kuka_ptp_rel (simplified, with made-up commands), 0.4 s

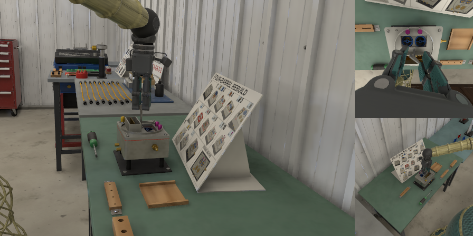R joints 118 17 68 100 -65 -75 61, 680 97 191, 0 -1 -100, 24 -97 1, 36. Torso joints 587. Base. Camera 1010 -857 413, -21 94 -26, 97 24 6

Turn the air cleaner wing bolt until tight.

PTP_REL {A1 -4.12, A2 1.31, A3 5.05, A4 -0.08, A5 -3.79, A6 -4.13, A7 -43.43}
